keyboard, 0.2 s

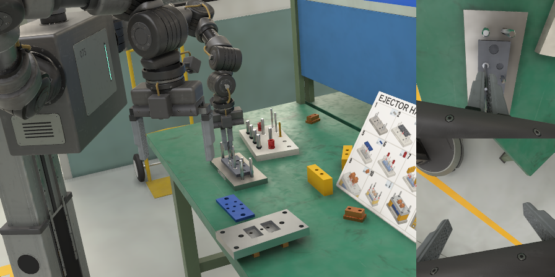R -95 347 858, 0 100 0, 96 0 -29, 110. L -10 656 1631, 0 100 0, 99 0 13, 6. Base. Camera 1568, -4 36 93, 99 11 0

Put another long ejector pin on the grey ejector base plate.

L> z11
